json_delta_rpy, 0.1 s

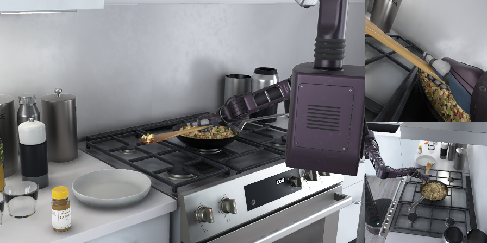R 481 -446 74, 34 -4 -94, 82 -48 32, 0, tips 54 81 67, 19 39 58, 4 39 55, -10 37 51, -24 40 48. Camera -8 1107 580, 32 -91 -26, -94 -34 2

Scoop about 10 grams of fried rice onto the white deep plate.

{"arm": {"position": {"x": 16.9, "y": 14.4, "z": -3.4}, "rotation": {"roll": 0.0, "pitch": -0.1, "yaw": 3.1}}}
